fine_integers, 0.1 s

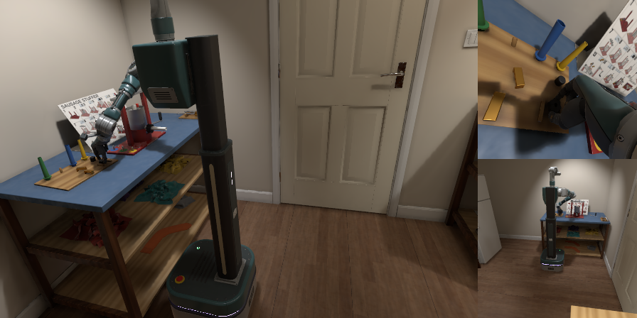R 543 -48 783, 0 0 -100, 94 -33 0, 14, tips 15 26 124, 15 67 125, 7 44 65, -10 40 59, -21 40 53. Base. Camera -514 967 1349, 29 -86 -43, -96 -29 -7
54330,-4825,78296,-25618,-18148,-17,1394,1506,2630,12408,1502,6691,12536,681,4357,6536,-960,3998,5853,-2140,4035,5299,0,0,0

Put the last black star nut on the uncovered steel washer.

54256,-4888,79382,-25548,-18183,233,0,1597,3542,12216,1594,6027,12388,680,4457,6382,-961,4091,5752,-2120,4071,5235,7,4,1
